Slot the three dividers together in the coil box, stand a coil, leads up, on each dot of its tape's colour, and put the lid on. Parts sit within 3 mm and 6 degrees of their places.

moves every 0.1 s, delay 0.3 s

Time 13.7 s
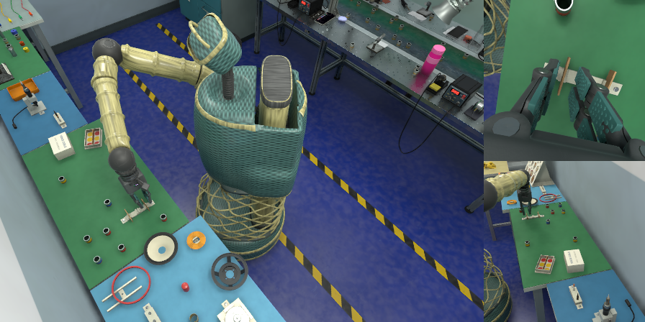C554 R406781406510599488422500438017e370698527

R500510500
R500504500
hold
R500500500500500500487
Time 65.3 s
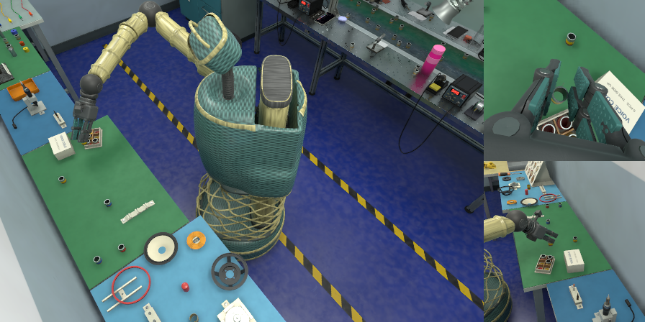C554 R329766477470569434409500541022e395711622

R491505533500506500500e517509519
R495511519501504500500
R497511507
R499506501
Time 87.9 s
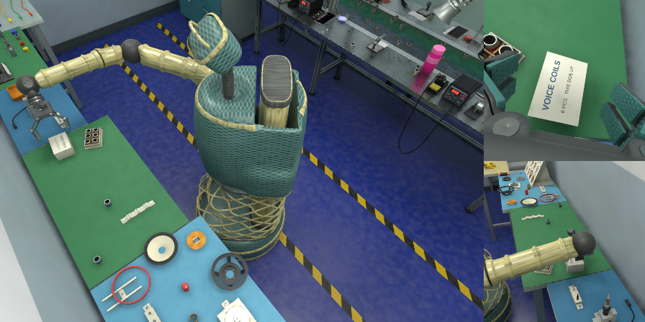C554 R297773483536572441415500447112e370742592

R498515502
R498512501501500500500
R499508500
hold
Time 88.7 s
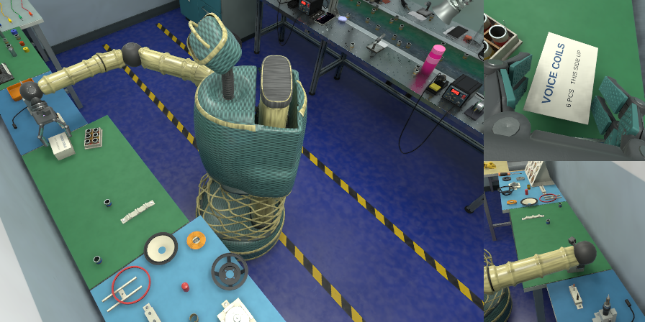C554 R296783484537572441415500447090e369747592

hold
R500498500
R501489499500500500492
R502477500
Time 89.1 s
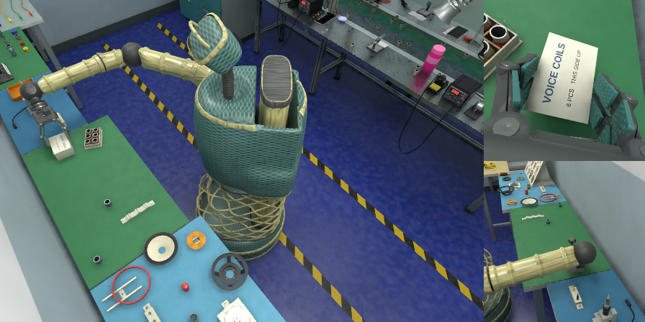C554 R296783484537572441415500447075e369747592

R506466502500502500500
R513462504500504500500
R527470509499508500500
R538482512499511500500
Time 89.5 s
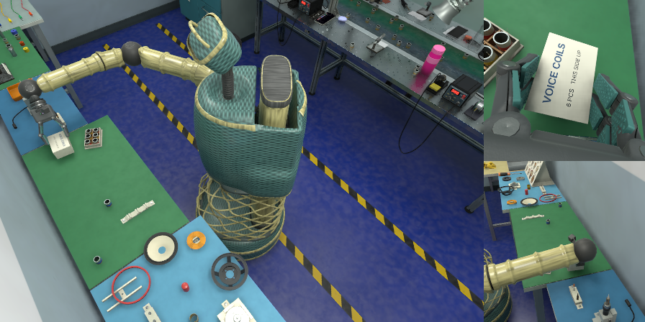C554 R296778484537572441415500447075e370745592

R545492516498513499500
R546498516498513499500
R544500515499512499500
R540501513499511499500
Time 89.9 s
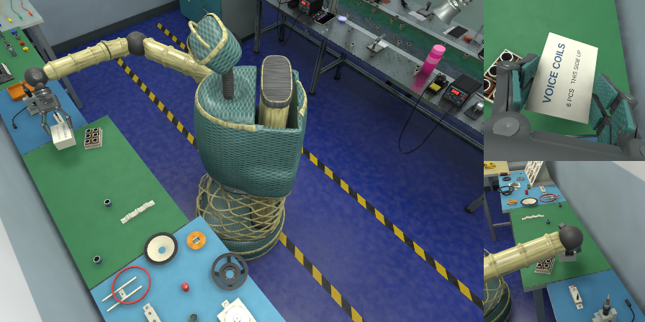C554 R306766487529572438410500457075e377739605

R529506509499508499500
R516511505500504499500
R506510502
R501507500500500500500
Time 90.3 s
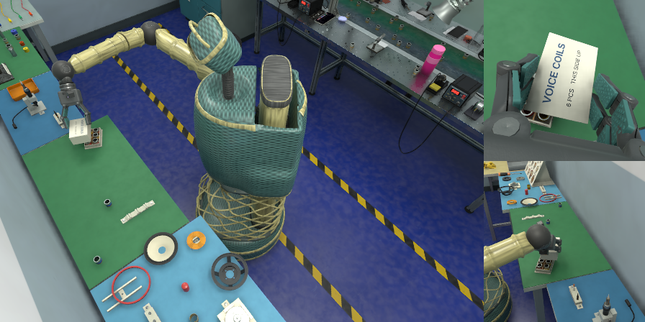C554 R325765493517571432403499475075e391738625

hold
hold
hold
hold
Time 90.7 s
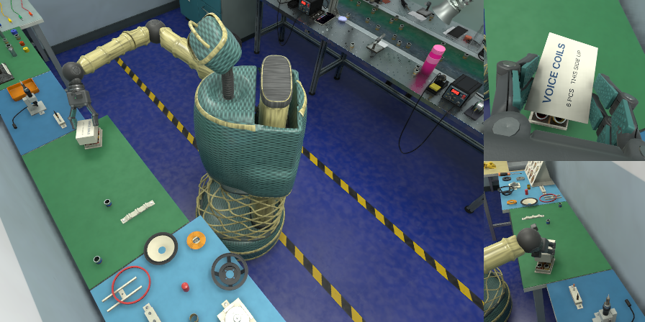C554 R329769495515571431402500479075e394739629

R499500507501500500500
R497501514502500500500
R497506513501500499500
R497512507500500498500
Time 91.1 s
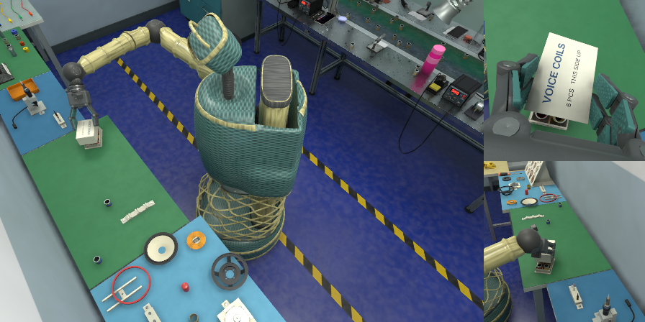C554 R329769495515571431402500479075e394739629

R497515503499500497500
R498514501499500497500
R500511500499500498500
R500507499
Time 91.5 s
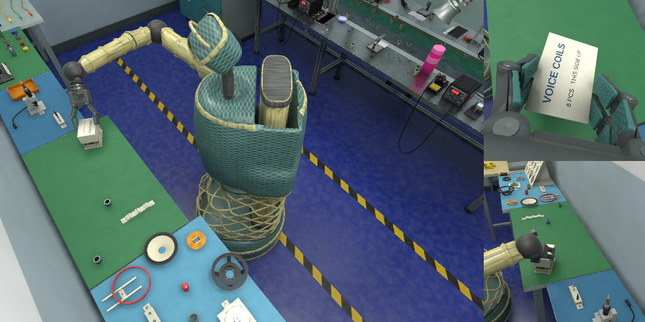C554 R327773499516571432402502478075e396740631

R501504499
R502504498
R502504499
R501504500
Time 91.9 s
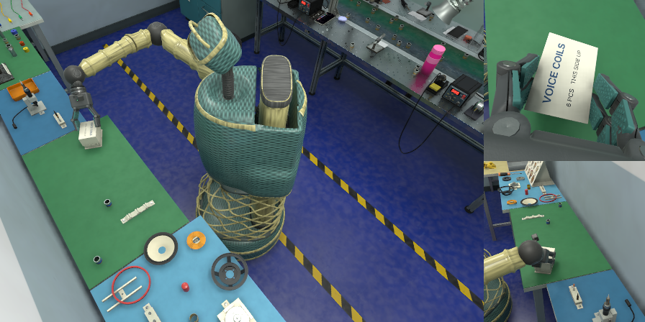C554 R327777500518570431402504478075e395743631

R500503500
Re499504499
hold
hold
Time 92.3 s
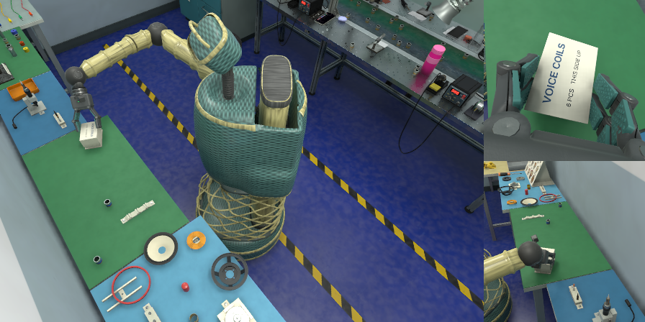C554 R328779500518570431402504479075e396744631

hold
R501502499501500502500
R501503499502500503500
R501505499502500503500
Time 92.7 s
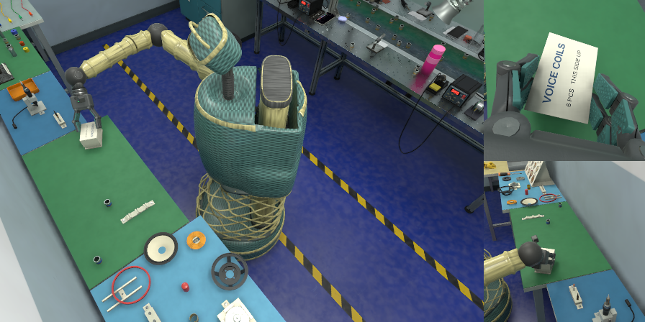C554 R328779499518570431402504478075e396745631

R501505499502500503500
R501505499
R501504500
R500505500
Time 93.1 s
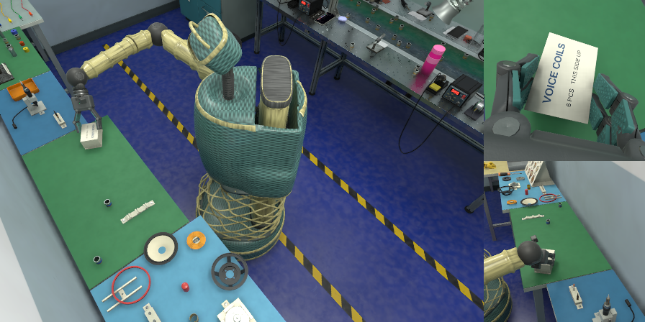C554 R328781499516572432402501478075e396744631

R500506500
R500507499
R500500500500500500500
hold
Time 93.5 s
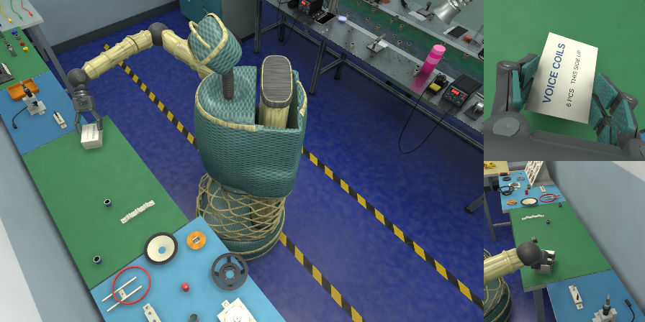C554 R328781499515572433402500479075e396744632

hold
hold
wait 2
R500500499500500501517
hold
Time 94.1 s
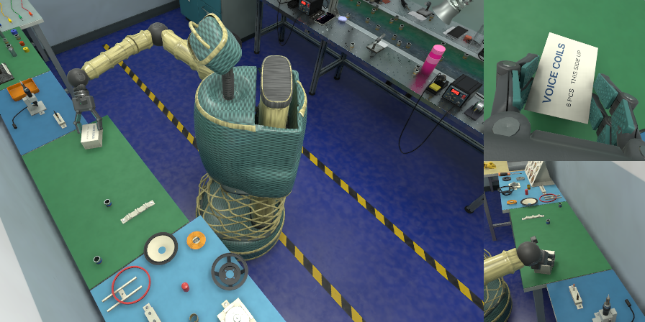C554 R328781499515572433402500479075e396744632

R501500499
hold
hold
R500492499
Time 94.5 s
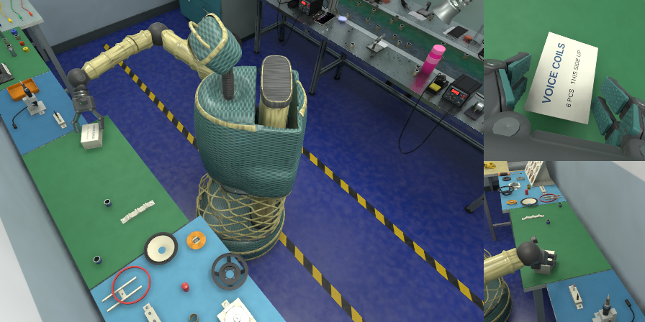C554 R328782499514572433402500479092e396744632

R500481500
R503469502
R508462506
R515461511
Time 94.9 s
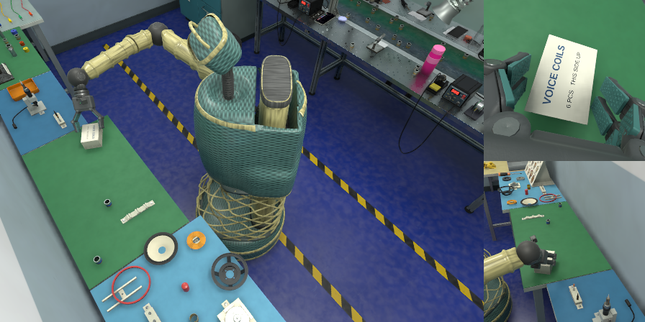C554 R328780499514572432402500479092e396744632

R520464515
R519472515
R514480510
R508489505
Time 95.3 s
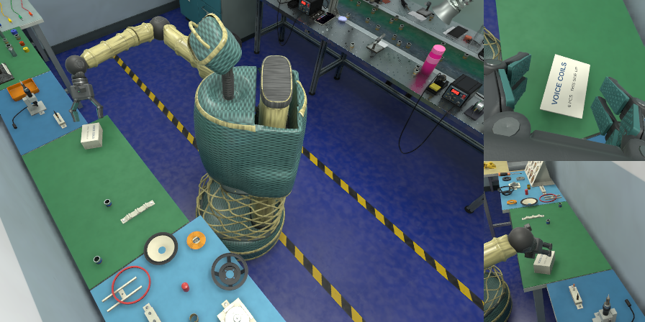C554 R333764503514573433402499479092e399737634

hold
hold
hold
R500500500
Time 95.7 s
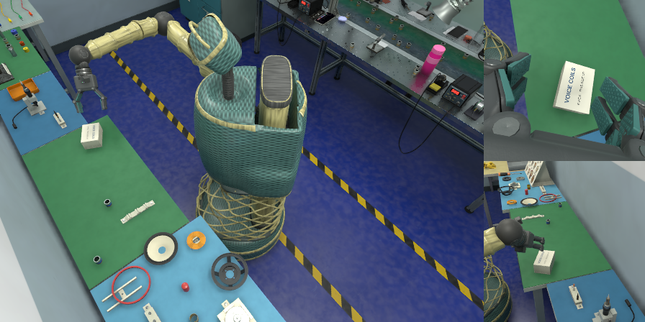C554 R338757507514573433402499479092e404734638

hold
hold
hold
hold
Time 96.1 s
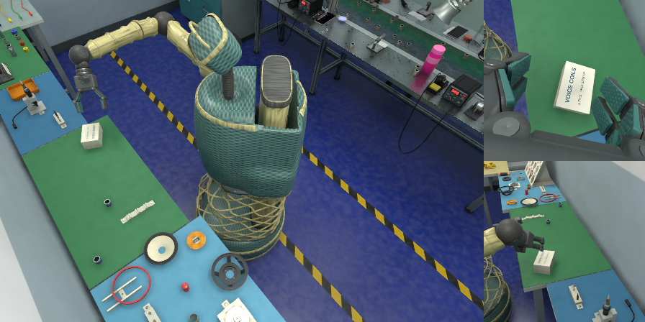C554 R338757507514572433402500479092e405734638

hold
hold
hold
hold
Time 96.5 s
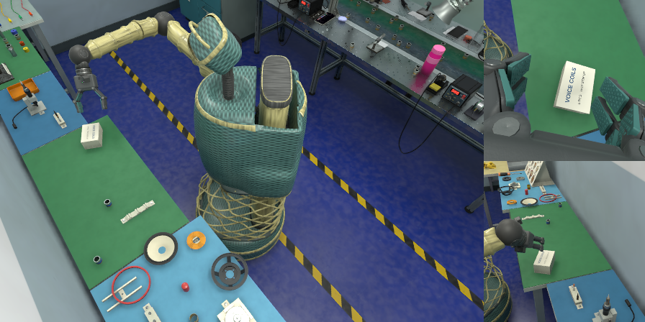C554 R338757507514572433402500479092e405734639

done
